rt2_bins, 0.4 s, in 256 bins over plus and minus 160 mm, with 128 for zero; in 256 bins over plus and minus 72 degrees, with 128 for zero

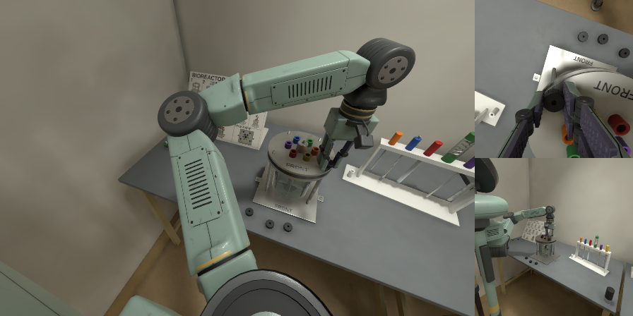R 639 -79 1006, 0 0 -100, -30 95 0, 24. Base. Head 22 45. Camera 232 30 1351, 66 26 -70, 37 -93 0

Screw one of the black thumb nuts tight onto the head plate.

0 128 128 128 128 128 44 223 128 128 128 128 128
